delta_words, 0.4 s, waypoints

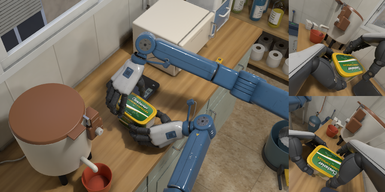R -61 1168 931, 1 100 0, -67 1 -75, 125, tips 22 -6 177, 30 140 179, 6 139 178, -18 140 173, -40 140 149. L -11 1223 880, -60 41 69, 76 0 65, 97, tips 21 -4 177, 29 -123 178, 6 -122 178, -18 -118 173, -39 -122 156. Camera 2173, 0 77 64, 100 0 0

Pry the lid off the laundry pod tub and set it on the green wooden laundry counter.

R right 1 away 1 close 17t500513501i500501500m500493500r500494500l500495503 L right 1 away 1 close 20t502456495i500523498m500516498r499499500l500501500
